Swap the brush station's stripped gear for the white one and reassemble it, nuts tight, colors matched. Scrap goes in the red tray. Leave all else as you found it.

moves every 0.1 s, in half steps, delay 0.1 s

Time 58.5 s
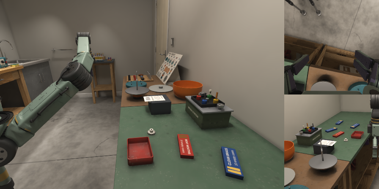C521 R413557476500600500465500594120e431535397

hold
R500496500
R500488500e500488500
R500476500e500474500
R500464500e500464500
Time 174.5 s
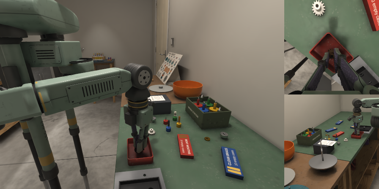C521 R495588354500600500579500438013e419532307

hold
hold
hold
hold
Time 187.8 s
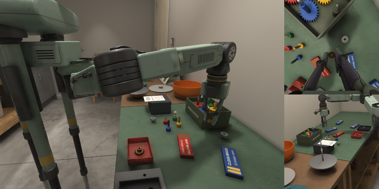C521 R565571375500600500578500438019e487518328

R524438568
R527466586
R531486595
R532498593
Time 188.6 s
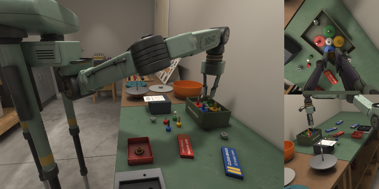C521 R576560409500600500579500438019e505512352

R509518527
R503514510
R500506502
R500502500
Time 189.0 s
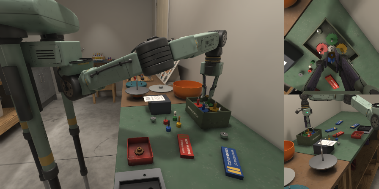C521 R578562415500600500579500438019e509513357

R500502500
hold
hold
hold
R500520500
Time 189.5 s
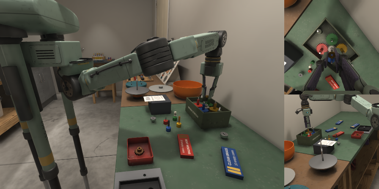C521 R578562415500600500579500438019e509513357

R500538500
R500542500
R498534500
R498526500
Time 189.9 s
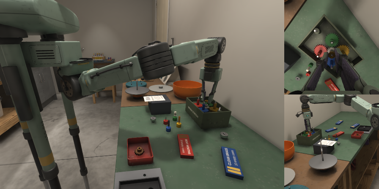C521 R578569415500600500579500438019e509516356

R500518500
R500510500
R500504500
hold
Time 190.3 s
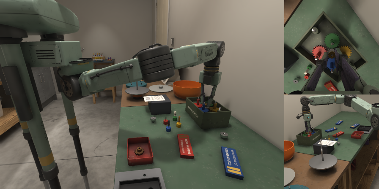C521 R578573415500600500579500438019e510518355

hold
R500500500500500500513
hold
hold
hold
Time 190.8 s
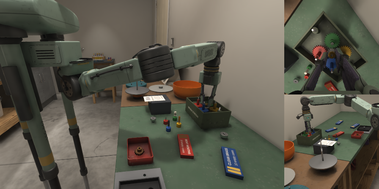C521 R578573415500600500579500438027e510518355

hold
hold
R500486500
R500462500
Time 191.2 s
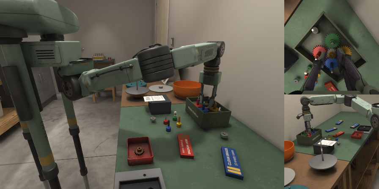C521 R578573415500600500579500438032e510518355

R496434496
R488414485
R474422463500500500497
R451452437
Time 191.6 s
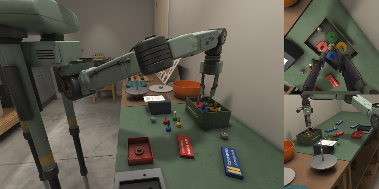C521 R577560413500600500579500438032e508512356

R437484416
R432496409
R430500409
R432504413
